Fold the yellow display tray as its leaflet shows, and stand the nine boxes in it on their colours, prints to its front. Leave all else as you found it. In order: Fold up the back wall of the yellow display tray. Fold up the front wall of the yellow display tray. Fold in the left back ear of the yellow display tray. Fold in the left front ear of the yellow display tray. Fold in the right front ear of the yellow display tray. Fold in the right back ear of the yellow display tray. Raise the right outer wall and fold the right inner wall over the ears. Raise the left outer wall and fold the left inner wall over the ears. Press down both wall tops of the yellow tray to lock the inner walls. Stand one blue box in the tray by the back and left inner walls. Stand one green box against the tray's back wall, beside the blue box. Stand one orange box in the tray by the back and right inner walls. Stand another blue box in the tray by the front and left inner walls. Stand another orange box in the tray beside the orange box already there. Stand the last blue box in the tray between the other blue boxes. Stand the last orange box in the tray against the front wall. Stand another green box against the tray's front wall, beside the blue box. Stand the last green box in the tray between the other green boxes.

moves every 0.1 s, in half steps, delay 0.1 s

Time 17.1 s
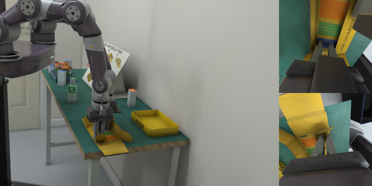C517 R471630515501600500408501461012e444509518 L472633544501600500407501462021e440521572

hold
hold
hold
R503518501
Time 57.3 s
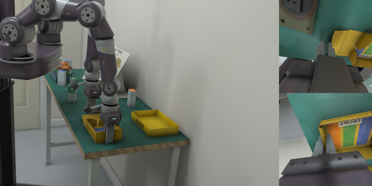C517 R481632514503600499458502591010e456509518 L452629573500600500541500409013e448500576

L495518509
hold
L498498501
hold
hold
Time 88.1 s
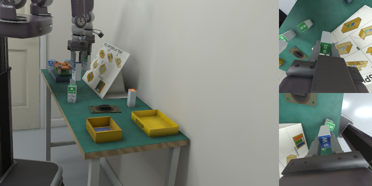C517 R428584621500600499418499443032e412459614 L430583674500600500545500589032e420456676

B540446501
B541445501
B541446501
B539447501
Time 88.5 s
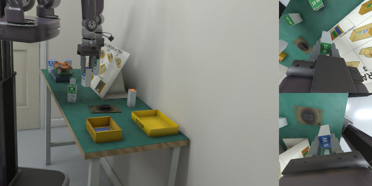C517 R445584598500600499418499443032e429459591 L447583651500600500545500589032e436456653

B537450501
B535454501
B531459500
B527464500
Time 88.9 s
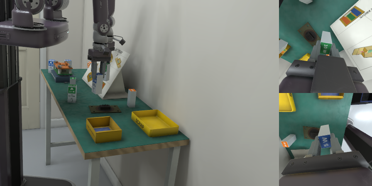C517 R461584575500600500418499443032e445459569 L463583628500600500545500589032e452456631

B522471501
B516478501
B510485500
L495498504499498498500
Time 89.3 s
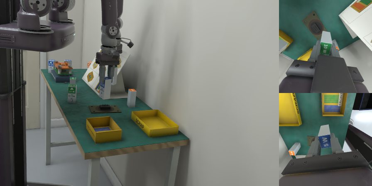C517 R471584561500600500418499443032e454459555 L473583615500600500545500589032e461456617

L495498504
hold
hold
hold
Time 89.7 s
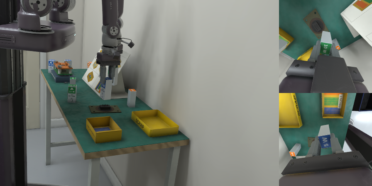C517 R471584561500600499418499443032e455459554 L473582614500600500544500590032e462456616

hold
hold
hold
hold
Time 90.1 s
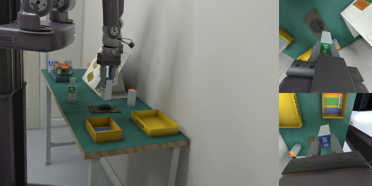C517 R472584560500600499418499443032e456459554 L474583614500600500544500590032e462456616

hold
R506522469500512500500
R512548438500524500500
R513556429502528499500
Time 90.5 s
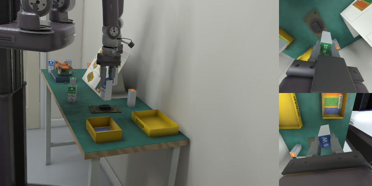C517 R472586558500600499416499446032e457461552 L473583614500600500544500590032e462456616

R512548436502524499500
R508536453500514500500e514536461 Le502500499
R503522472e500526474 Le504500498
R499510487e499512487
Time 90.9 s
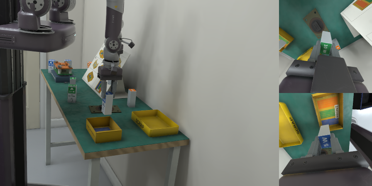C517 R475597545499600500408499460032e464470543 L474583613500600500544500590032e462456616

Re498504496 Le504500498
R499500498499500498500
R500498500
hold
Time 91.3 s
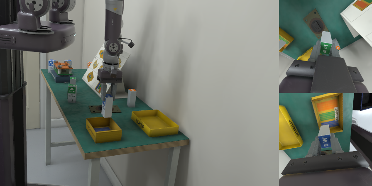C517 R475598543500600500408500460032e464472541 L473583614500600500544500590032e463456615

hold
hold
hold
L498498501
hold
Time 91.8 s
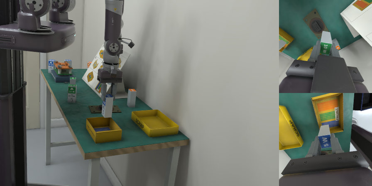C517 R476598543500600500408500460032e464472541 L473583614500600500544500590032e463456616

hold
R503504501 L498500501
R507512501500498500500
R507520501 L498498501
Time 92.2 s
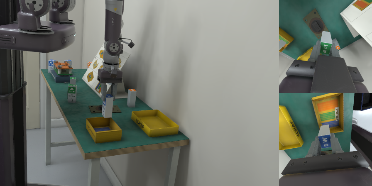C517 R476598543500600500408500460032e464473541 L473583614500600500544500590032e463456616

R503526501
R498536501
R497542503
R501544506
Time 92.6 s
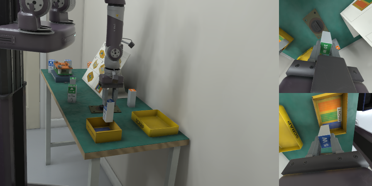C517 R477605544500600500409500459032e466479542 L473583614500600500544500590032e463456616

R501540508
R500526504
R498514501
hold
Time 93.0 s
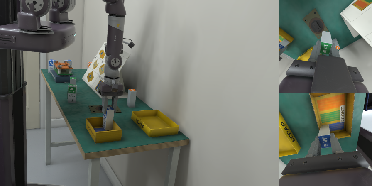C517 R477613545500600500409499459032e468487543 L473583614500600500544500590032e463456616

hold
hold
hold
hold
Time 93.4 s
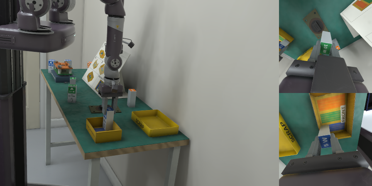C517 R477614545500600500409500459032e468488543 L473583614500600500544500590032e463456616

R498502501500500500515
hold
hold
hold
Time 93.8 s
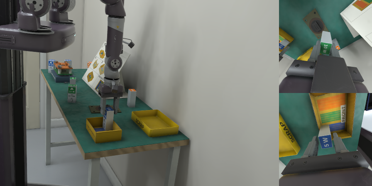C517 R478614545500600500409500459047e468488543 L473583614500600500544500590032e463456616

hold
hold
R497492499 L499498492500502500500
R499466498 L503500451500512500500
R497440493 L508502407500524500500
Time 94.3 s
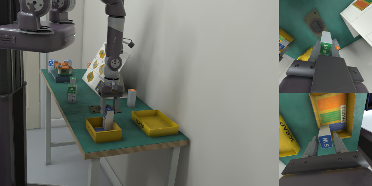C517 R477614545500600500409500459047e468488543 L473583613500600500544500590032e463456615

R479442461500504500500 L509502385500532500500
R459460426500508500500 L508502379500536500500
R450478406500508500500 L508502379500536500500
R446488397500508500500 L509502380499534498500
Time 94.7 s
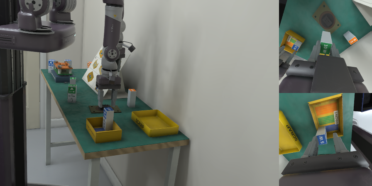C517 R475604540500600500408500461047e464477536 L476583595500600500560500580032e460458598

R448492394501510502500 L510504382497530499500
R452492394499510503500 L508504383498528501500
R454492394498510501500 L511504384498526501500
R451492393498510501500 L511502384498526501500
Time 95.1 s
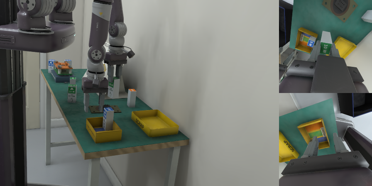C517 R463601514500600501405501468047e456475515 L478585566500600501579499561032e456463583

R444492396498510501500 L508502383497528499500
R441492404498508501500 L509502389497528499500
R449492422498506501500 L506508419497518499500
R462492442 L504514450498508501500
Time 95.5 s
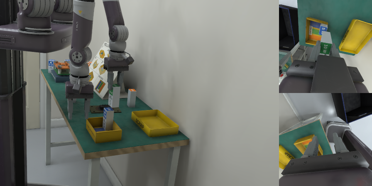C517 R451600492501600501403501475047e445474496 L480586541500600501590499544032e453472571

R480494469497502503500 L503510477
hold
hold
hold
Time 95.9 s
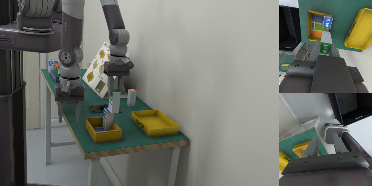C517 R446600484500600501403500476047e441473490 L481588534500600501591500541032e453477568

hold
hold
L490496502499502498500
L485498505
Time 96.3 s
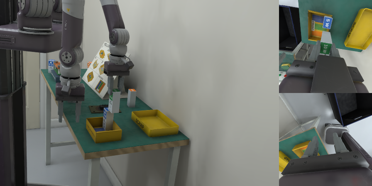C517 R446599484499600500403500477047e440473490 L481588534500600500591500541032e453477568

R497498503 L486510504
L493526503
L499548503
L501564502
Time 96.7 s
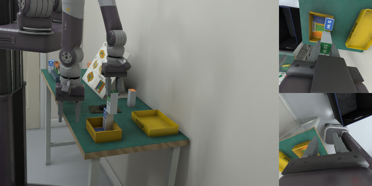C517 R446599484499600500403499477047e440473490 L479591534500600500592500540032e452478567

L499568503
L500564504
L502560506
L502552506
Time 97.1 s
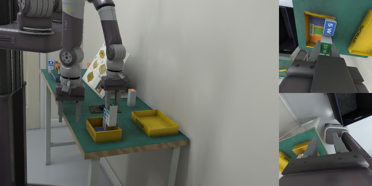C517 R446600484499600500403499477047e440473490 L479604534500600500592500540032e454490565

L502534506
L501516502
L498504501
hold
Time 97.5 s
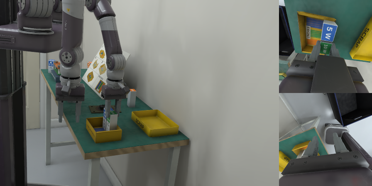C517 R446600484499600500403499477047e440473490 L480614535500600500592500540032e455498565

hold
L499498503
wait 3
R498498505 L499496503
hold
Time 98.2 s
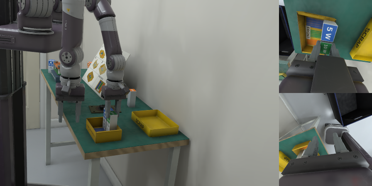C517 R446600484499600500403499477047e440473490 L480614535500600500592500540032e455498565

L499498503
hold
hold
L499498503500502500515
hold
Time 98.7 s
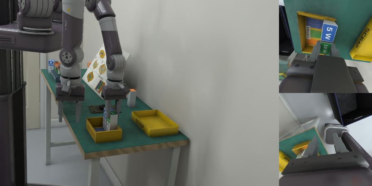C517 R446600484499600500403499477047e440473490 L480614535500600500592500540032e455498565

hold
hold
L496498502
hold
L498484501
